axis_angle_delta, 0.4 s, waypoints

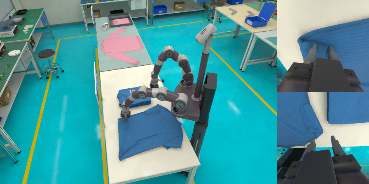R 360 -104 199, -1 0 -100, 63 -78 0, 54. L 576 205 22, 8 2 -100, -97 -25 -8, 41. Base. Camera -26 1365 1536, 27 -70 -66, -95 -32 -4

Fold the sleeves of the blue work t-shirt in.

right position: 0.0 0.0 0.0
left position: 0.4 0.0 0.0; gripper: 2.5
base: 0.0 0.0 0.0
